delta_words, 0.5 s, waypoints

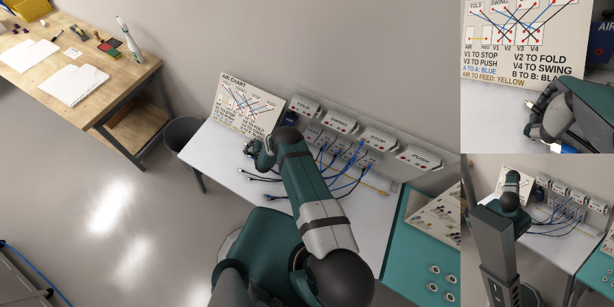R 96 999 541, -56 74 38, 57 0 82, 13, tips 18 27 106, 18 66 107, 6 44 74. Base. Camera 1846, 0 90 44, 100 0 0

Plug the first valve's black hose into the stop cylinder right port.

R down 2 near 1 tipaway 0 close 8t500505500i500494501m500500500 B500500500
